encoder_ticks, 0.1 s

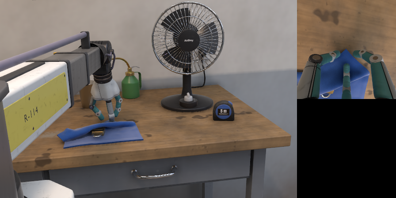R joints 16 126 126 0 -74 95, 780 -204 25, 26 -8 -96, -35 -94 -2, 38, tips 0 -27 146, 24 14 146, -23 14 146. Torso joints 682. Camera -354 -179 424, 95 -14 -29, -15 -99 -3
2224,126,126,2045,1201,3129,38,0,-27,146,24,14,146,-23,14,146,682

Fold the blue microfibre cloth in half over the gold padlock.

2225,146,146,2046,1096,3128,38,0,-26,146,23,14,146,-23,13,146,683
